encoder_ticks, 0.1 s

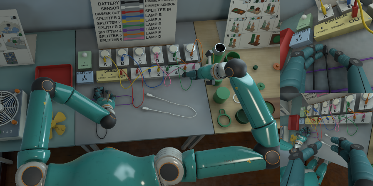R joints 144 121 -99 112 -54 76 -73, 438 -362 284, 34 47 -81, 17 -88 -45, 21, tips 0 -20 146, 12 19 147, -12 18 146. L joints 118 26 -111 117 -146 97 23, 504 16 21, 83 12 -55, -12 -92 -37, 15, tips 0 16 145, 12 -16 147, -12 -17 146. Torso joints 392. Base. Camera -19 -120 1270, 37 -3 -93, -8 -100 0
3683,3422,923,3322,1433,2908,1216,21,0,-20,146,12,19,147,-12,18,146,3393,2346,782,3385,386,3149,2305,15,0,16,145,12,-16,147,-12,-17,146,392,0,0,2048

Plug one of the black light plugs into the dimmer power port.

3683,3421,922,3321,1434,2907,1215,21,0,-20,146,12,19,147,-12,18,146,3387,2350,773,3377,374,3138,2304,8,0,12,145,12,-11,147,-12,-12,147,392,0,0,2048
